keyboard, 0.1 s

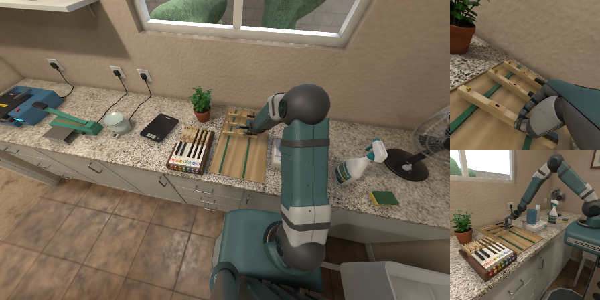R 121 705 604, -23 97 6, 22 0 97, 0, tips 15 37 124, 16 58 125, 7 43 70. Base. Head 10 56. Camera 757, 0 83 56, 100 0 0

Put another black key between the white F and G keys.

> r13 middle 0 0 -1
